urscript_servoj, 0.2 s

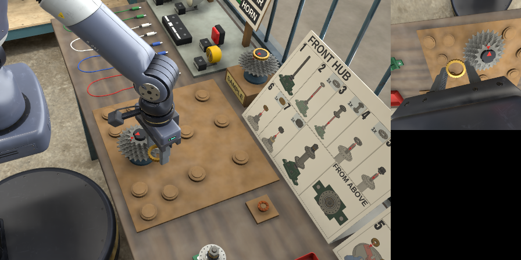R joints 40 35 95 0 50 -51, 386 -270 111, 0 0 -100, -20 98 0, 44. Torso joints 506. Base. Camera 213 -766 828, 30 56 -77, 92 -40 7
servoj([0.6926, 0.6054, 1.6555, -0.0004, 0.8777, -0.8957])
rq_move(153)
set_torso([0.506])
set_base([0.000, 0.000, 0.0000])

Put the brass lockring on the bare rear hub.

servoj([0.6187, 0.5192, 1.7627, 0.0070, 0.8638, -0.8179])
rq_move(181)
set_base([0.000, 0.000, 0.0002])
